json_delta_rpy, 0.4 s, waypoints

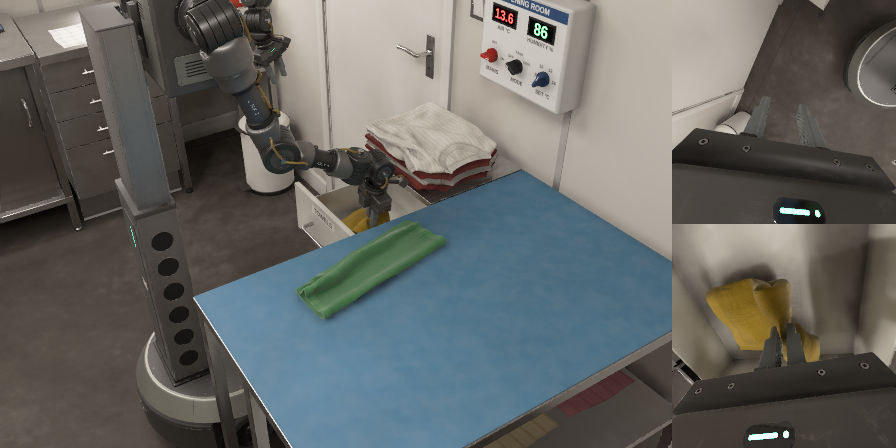R 476 -231 726, -1 17 -98, 4 -98 -17, 9. L 454 340 980, 26 0 -97, -91 -34 -24, 38. Base. Camera -402 -1751 1959, 36 73 -58, 88 -47 -4

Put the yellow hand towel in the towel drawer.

{"right": {"position": {"x": 0.8, "y": -20.4, "z": -20.1}, "rotation": {"roll": -0.5, "pitch": 0.1, "yaw": 0.0}, "grip": 0.04}}
